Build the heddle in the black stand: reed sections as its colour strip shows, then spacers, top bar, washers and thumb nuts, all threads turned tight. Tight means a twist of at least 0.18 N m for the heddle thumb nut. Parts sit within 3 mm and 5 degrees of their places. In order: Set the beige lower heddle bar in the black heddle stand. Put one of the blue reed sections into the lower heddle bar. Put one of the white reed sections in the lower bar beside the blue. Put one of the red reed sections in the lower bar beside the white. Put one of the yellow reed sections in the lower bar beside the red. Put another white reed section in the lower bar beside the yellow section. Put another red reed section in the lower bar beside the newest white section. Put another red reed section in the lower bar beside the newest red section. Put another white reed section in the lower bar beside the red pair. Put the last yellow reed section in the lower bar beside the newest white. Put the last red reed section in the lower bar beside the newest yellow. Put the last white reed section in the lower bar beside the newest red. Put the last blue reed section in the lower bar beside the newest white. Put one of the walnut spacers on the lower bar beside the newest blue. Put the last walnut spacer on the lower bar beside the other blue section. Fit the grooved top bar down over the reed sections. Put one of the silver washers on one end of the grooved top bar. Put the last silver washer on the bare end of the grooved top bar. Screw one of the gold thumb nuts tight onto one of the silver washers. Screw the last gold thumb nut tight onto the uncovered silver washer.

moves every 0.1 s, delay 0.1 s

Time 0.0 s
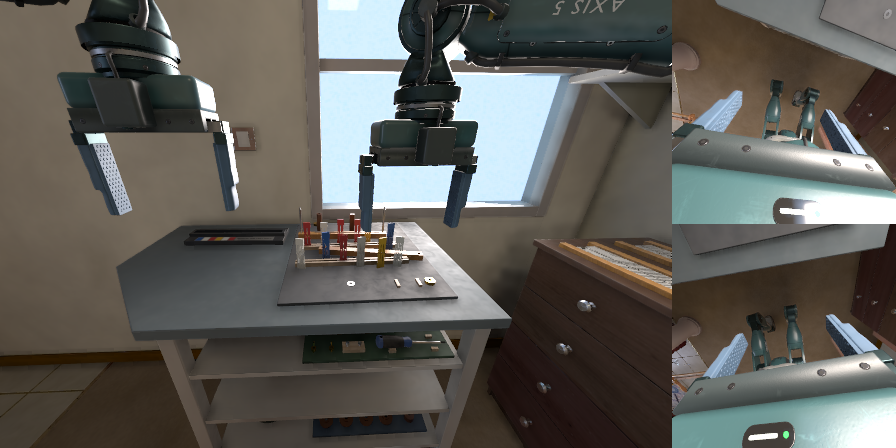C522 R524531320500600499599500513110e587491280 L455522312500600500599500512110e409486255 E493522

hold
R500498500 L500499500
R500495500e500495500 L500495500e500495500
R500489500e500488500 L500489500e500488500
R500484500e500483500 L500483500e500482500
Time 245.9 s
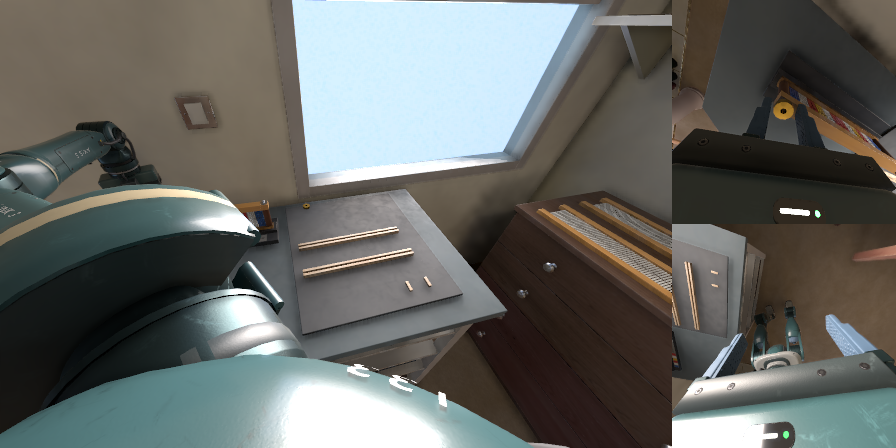C542 R590523264500600500568500427110e594483190 L371604375500600500585500552034e393542303 E547542

L500500500500489500500
L500500500500477500500
L500500500500463501500
L500500500500451501500e501501498
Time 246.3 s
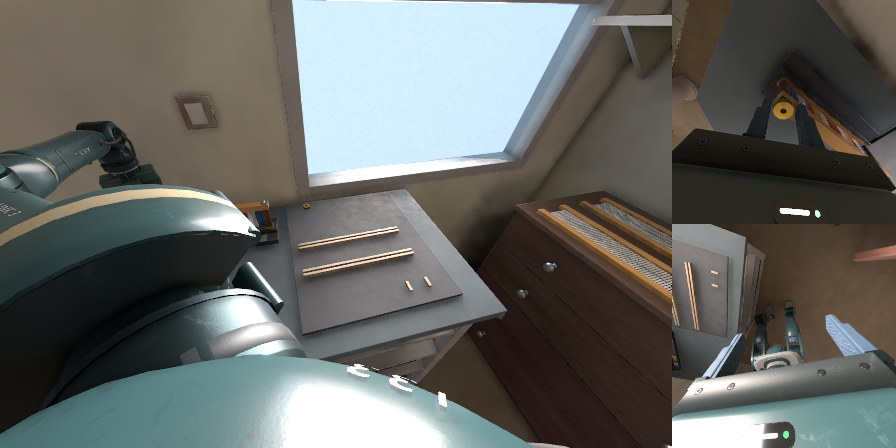C542 R590523264500600500568500427110e594483190 L371604375500600500571500571034e393542303 E547542

L500500500501446500500
L500500499501445500500
L500500499500446500500e500500499
L500500500500446500500
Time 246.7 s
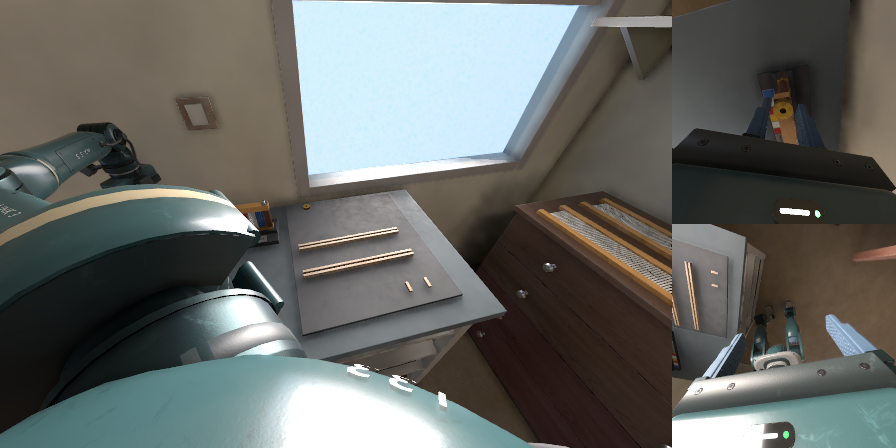C542 R590524264500600500568500427110e594483190 L371604374500600500500500600034e393542303 E547542

L500500501500445500500
L500500500500445501500e500499501
L500500500500445501500
L500500500501445500500
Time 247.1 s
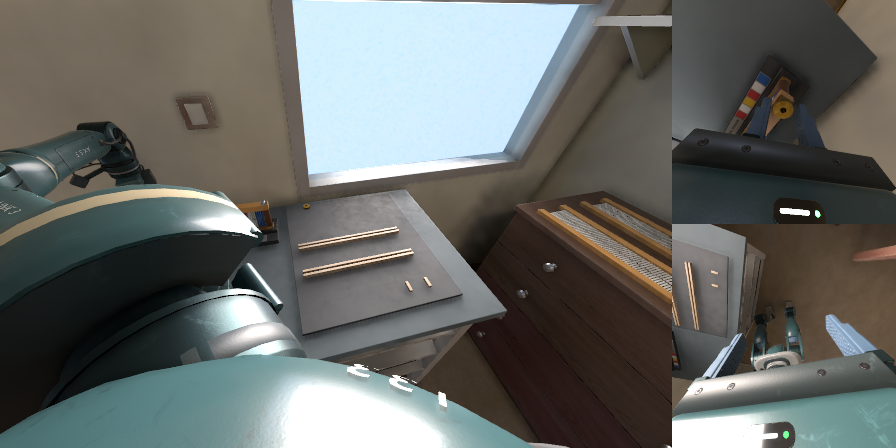C542 R590523264500600500568500427110e594483190 L371604374500600500429500570034e393541303 E547542

L500500500501445500500e499500499
L500500500500445501500
Re500499500 L500500500500446501500e500501500
L500500500500445500500
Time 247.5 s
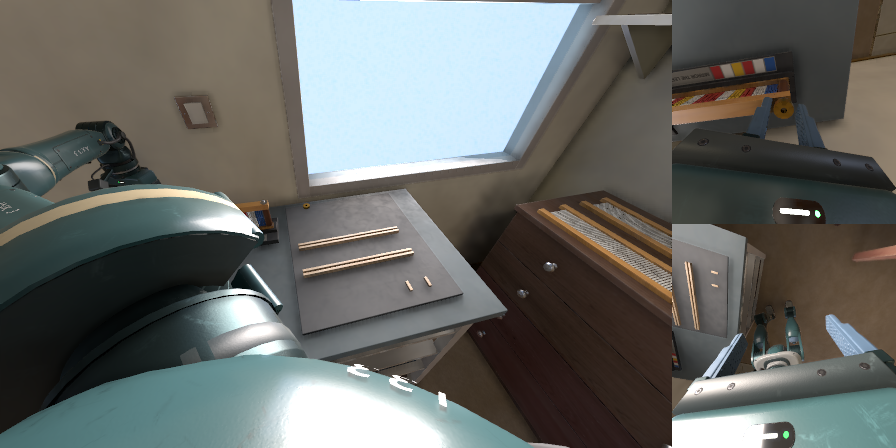C542 R590523264500600500568500427110e594482190 L371603375500600500400500496034e393541303 E547542

L500500500501445500500
L500500500500445501500e499499500
L500500500500445501500
L500500500501446500500
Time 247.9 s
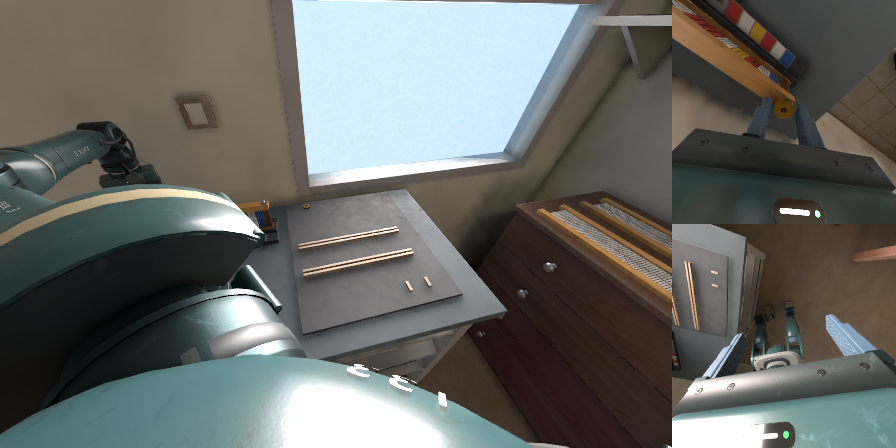C542 R590523264500600500568500427110e594483190 L371604374500600500433500425034e393541303 E547542

L500500500501445500500e499500499
L500500500500445500500
L500500500500446500500
L500500500500446501500e500499500
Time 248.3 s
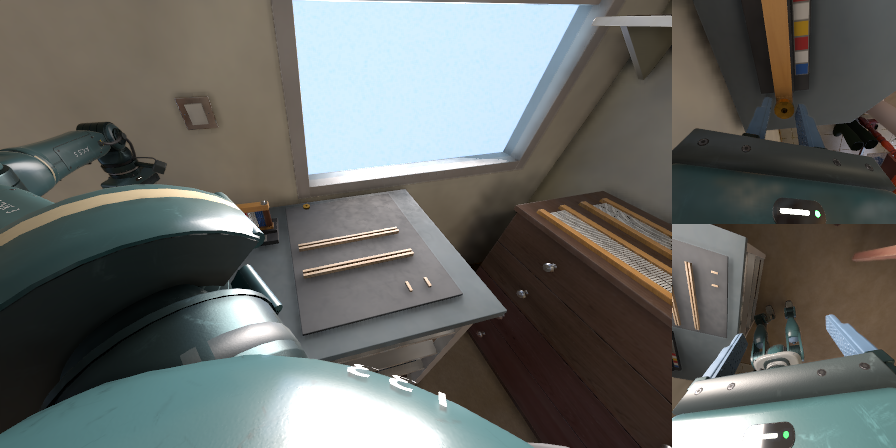C542 R590524264500600500568500427110e594483190 L371604375500600500508500400034e393540303 E547542

L500500500500446501500
L500500500500447500500
L500500500500456500500e500501501
L500500500500468500500
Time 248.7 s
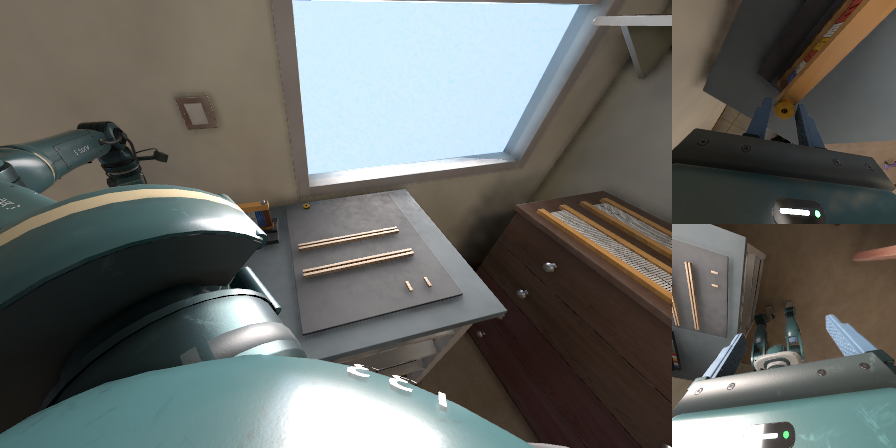C542 R590523264500600500568500427110e594483190 L371604374500600500576500434034e393540303 E547542

L500500500500483500500
hold
hold
L500500500500500500485
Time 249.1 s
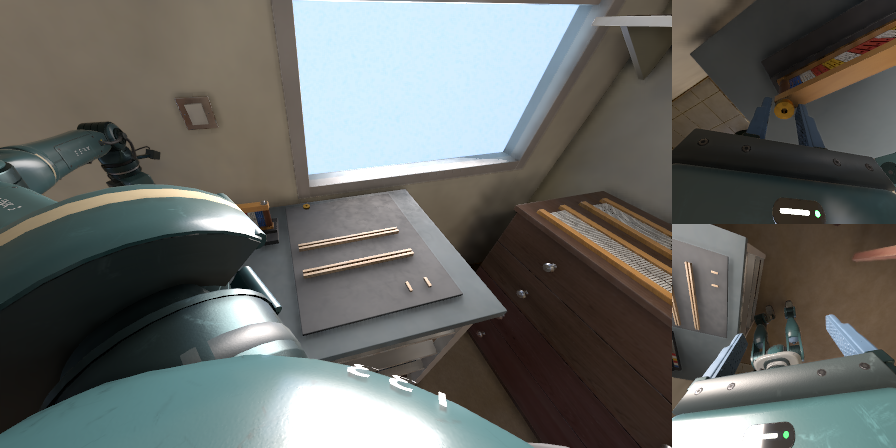C542 R590524264500600500568500427110e594483190 L371604375500600500588500452034e393540303 E547542

hold
hold
hold
L500500500500502500500
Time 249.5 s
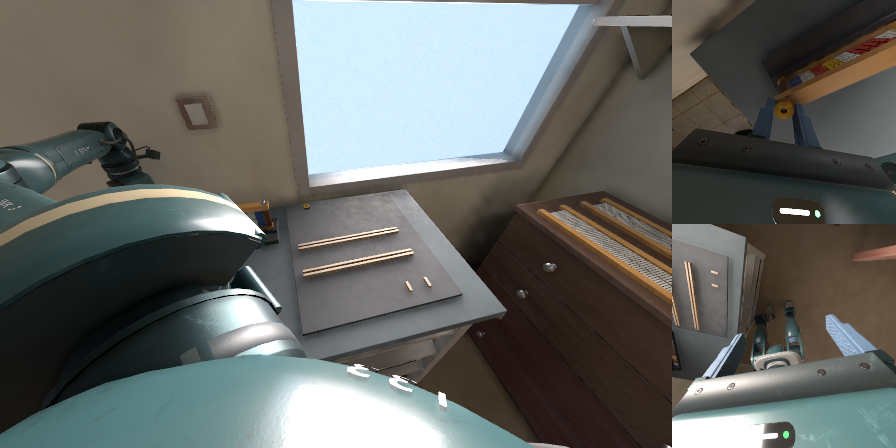C542 R590524264500600500568500427110e594483190 L371604375500600500588500452025e393540303 E547542

L500500500500512500492
L500500500500524500500
L500500500500537500500
L500500500500548500500e499502500
